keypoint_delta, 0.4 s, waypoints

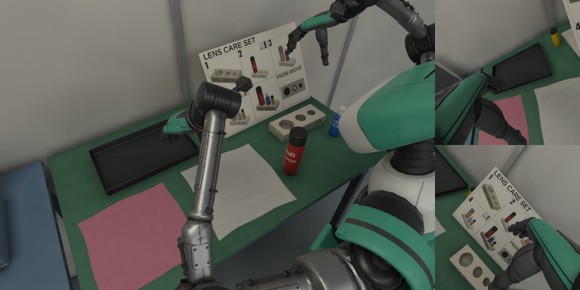R 249 414 766, 0 100 0, -75 0 66, 96, tips 15 -12 123, 21 106 124, 4 106 125, -13 107 122, -28 104 102. L -77 486 472, 0 100 0, 75 0 -66, 96, tips 15 12 123, 21 -106 124, 4 -106 125, -13 -107 122, -28 -104 102. Base. Camera 707, -2 71 70, 100 3 0

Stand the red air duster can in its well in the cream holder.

R500500499500500501500499501 L500500499 B490531410
